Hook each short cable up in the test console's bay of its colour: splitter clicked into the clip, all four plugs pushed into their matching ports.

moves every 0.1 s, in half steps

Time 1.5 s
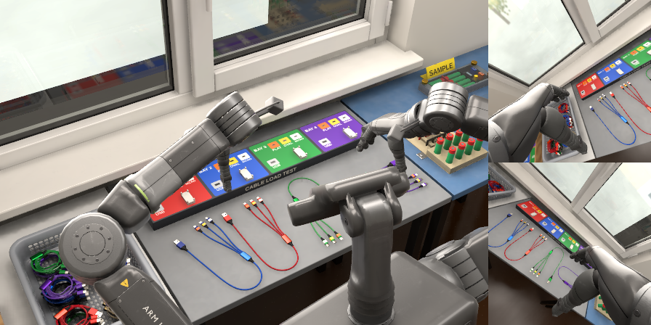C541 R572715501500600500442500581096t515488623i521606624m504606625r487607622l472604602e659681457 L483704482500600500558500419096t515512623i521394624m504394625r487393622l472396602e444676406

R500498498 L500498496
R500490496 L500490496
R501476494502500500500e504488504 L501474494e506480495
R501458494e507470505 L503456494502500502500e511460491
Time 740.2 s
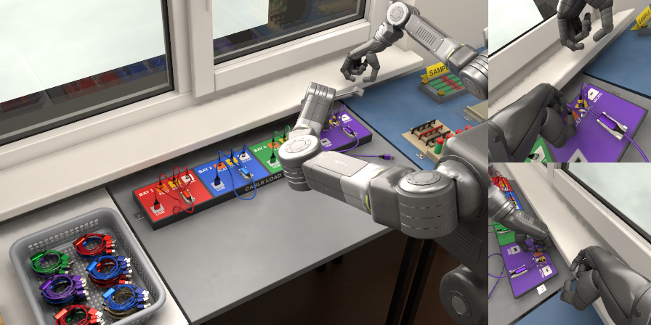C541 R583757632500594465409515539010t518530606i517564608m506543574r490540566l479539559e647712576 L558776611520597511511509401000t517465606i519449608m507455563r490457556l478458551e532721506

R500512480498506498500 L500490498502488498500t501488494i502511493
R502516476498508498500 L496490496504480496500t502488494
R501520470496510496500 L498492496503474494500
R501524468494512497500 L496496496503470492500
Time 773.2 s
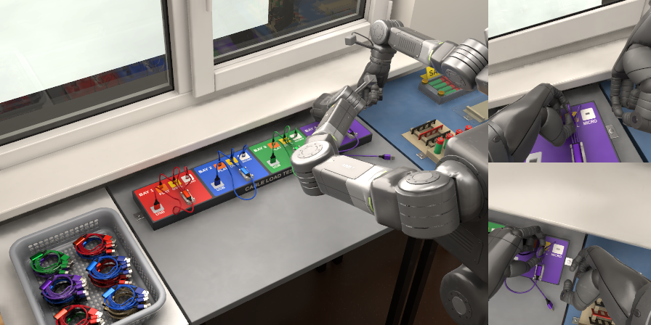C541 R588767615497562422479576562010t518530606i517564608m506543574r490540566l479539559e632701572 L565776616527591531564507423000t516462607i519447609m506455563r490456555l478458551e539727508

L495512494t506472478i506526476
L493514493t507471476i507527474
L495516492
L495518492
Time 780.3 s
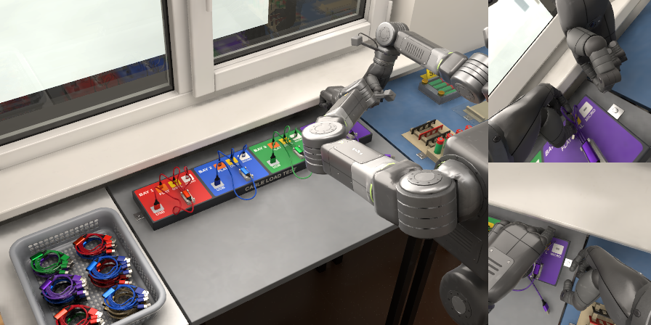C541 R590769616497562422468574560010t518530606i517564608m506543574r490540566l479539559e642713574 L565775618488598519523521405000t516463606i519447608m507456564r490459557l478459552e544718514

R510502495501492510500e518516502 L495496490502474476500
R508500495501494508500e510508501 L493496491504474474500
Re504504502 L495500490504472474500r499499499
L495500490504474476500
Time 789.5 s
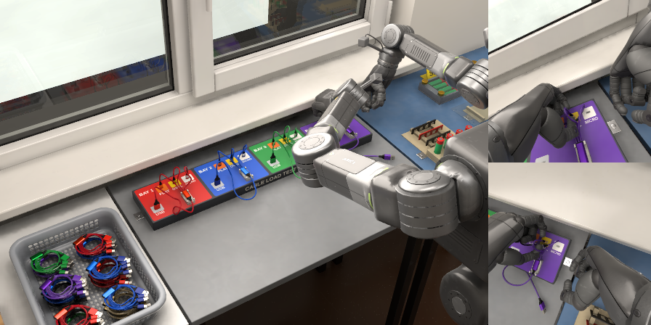C541 R591770616497562422461571558010t518530606i517564608m506543574r490540566l479539559e646717574 L565775616519595523557509418007t518469607i518438608m506457574r490460569l479461560e539723510

L489472491t500499500r500500499l500500499
L489470491
L489466491r500500498
L489462489504502498500t500499500r500500498
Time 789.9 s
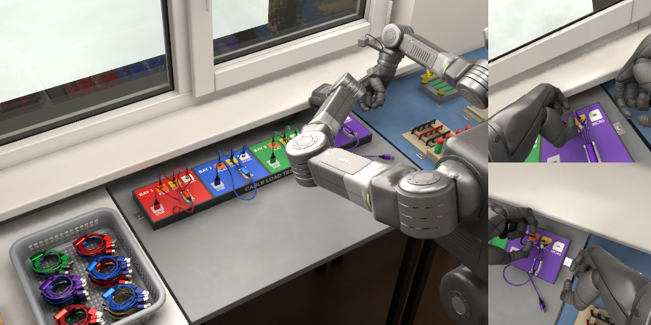C541 R591770616497562422461571558010t518530606i517564608m506543574r490540566l479539559e646717574 L562768614519595524557509418006t518468607i518438608m506457574r490460568l478461559e536721509

L484462483508506495500r500500498
L475472472511510493500
L466486463511512491500e447504451
L464498461511510491500e451508448
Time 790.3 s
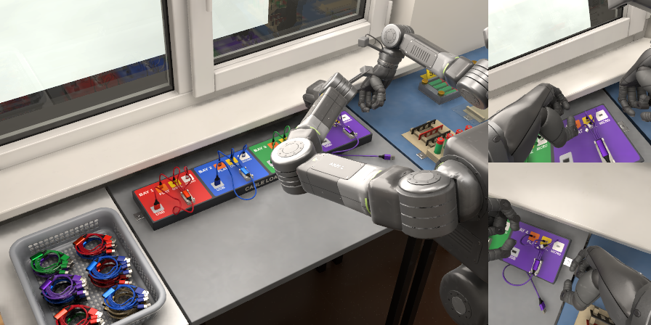C541 R591770616497562422461571558010t518530606i517564608m506543574r490540566l479539559e646717574 L557763610525593529552512416005t518468607i518438608m506457574r490460567l478461559e527721501

L469504467509508493500e462510455
L482506480
hold
hold
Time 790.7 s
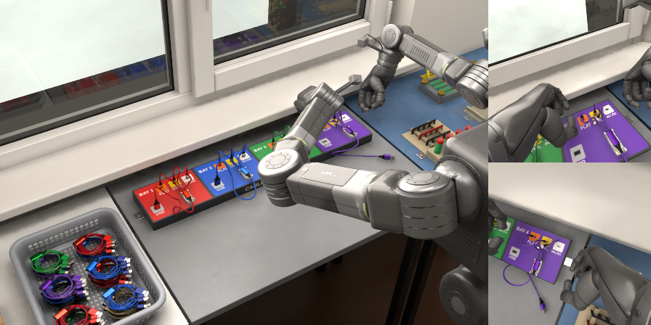C541 R591770616497562422461571558010t518530606i517564608m506543574r490540566l479539559e646717574 L553763606528591532549514414005t518467607i518438608m506457574r490460567l478461559e521722495

hold
hold
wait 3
L502500500
hold
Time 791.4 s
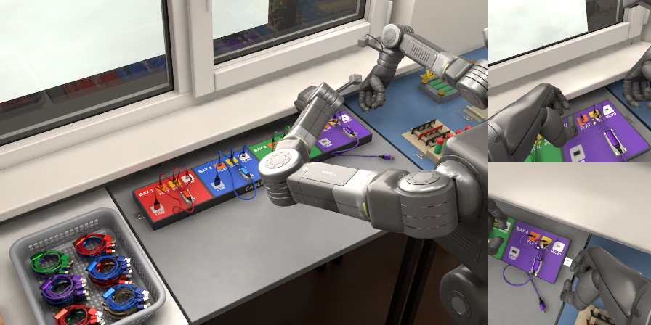C541 R591770616497562422461571558010t518530606i517564608m506543574r490540566l479539559e646717574 L553763606528591531550514414005t518467607i518438608m506457574r490460567l478461559e521722496

hold
hold
R496488496514484501500 L488504501514508505500
R487480495528468501500 L478508504527514508500
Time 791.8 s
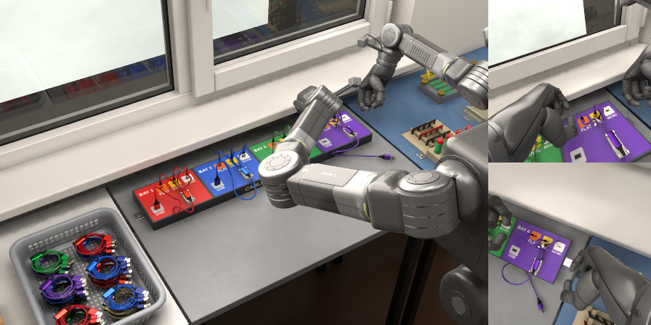C541 R591769616502567426456567560010t518530606i517564608m506543574r490540566l479539559e646718574 L552764607528589536546520414005t518467607i518438608m506457574r490460567l478461559e521723495

R482472496540456500500 L482508502521510506500
R481472494546452500500 L494500499508504503500
R480474496548448501500
R478482496549448503500
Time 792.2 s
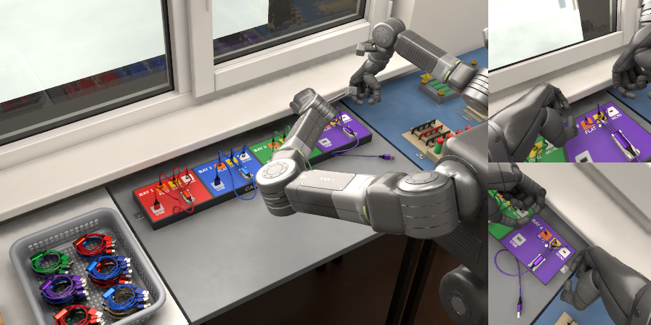C541 R587765617523587456435547560010t518530606i517564608m506543574r490540566l479539559e650723574 L550765607527587541543527414005t518467607i518438608m506457574r490460567l478461559e520725492

R472486499549448507500
R470492499547450512500
R466500499544450516500
R464506499544448518500
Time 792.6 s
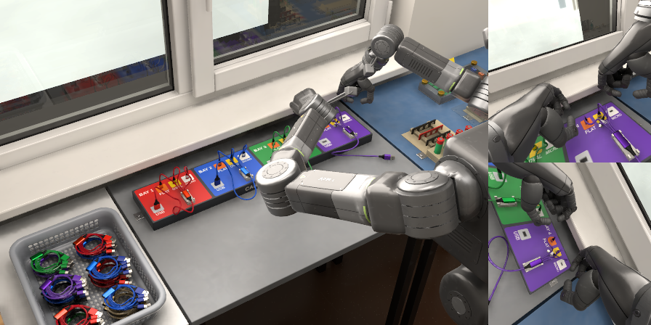C541 R580765619524597497413523543010t518530606i517564608m506543574r490540566l479539559e655728573 L550765607527587541543527414005t518467607i518438608m506457574r490460567l478461559e520726492

R464510501544448518500
R464514501544450520500
R468524501538458517500
R472532501529468513500
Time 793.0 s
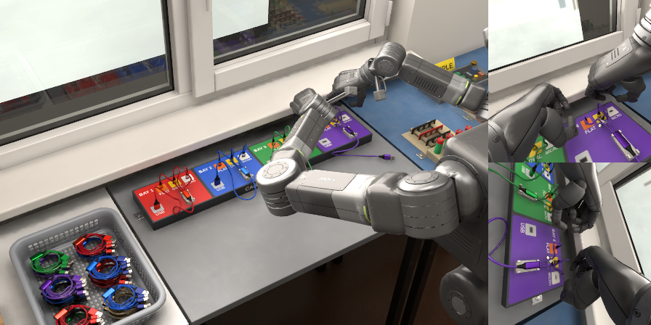C541 R572769621508595531401503515010t518530606i517564608m506543574r490540566l479539559e660734570 L550765607527587541543527414005t518467607i518438608m506457574r490460567l478461559e520726492

R480536502515482509500
R488538501
R496534498500498502500
R500526498
